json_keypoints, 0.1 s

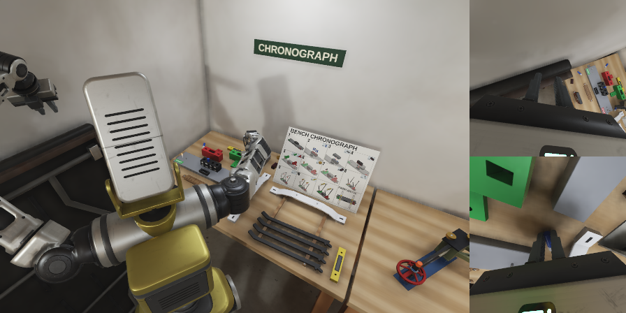R 456 -516 17, -24 10 -96, -37 -93 0, 13. L 518 236 539, 57 0 -82, 0 -100 0, 26. Base. Camera -395 -17 886, 72 -34 -61, -43 -90 -1
{"right": {"points": [485.3, -528.2, 132.9, 462.3, -500.9, 17.2, 450.1, -531.3, 17.1]}, "left": {"points": [449.2, 235.8, 637.0, 518.0, 212.4, 538.7, 518.0, 258.6, 538.6]}, "base": [0.0, 0.0, 0.000]}

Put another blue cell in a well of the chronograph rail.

{"right": {"points": [483.5, -526.8, 164.0, 463.8, -499.4, 48.0, 453.7, -526.2, 46.9]}, "left": {"points": [449.1, 235.9, 637.1, 517.8, 212.5, 538.8, 517.8, 258.7, 538.7]}, "base": [-0.2, 0.0, 0.000]}
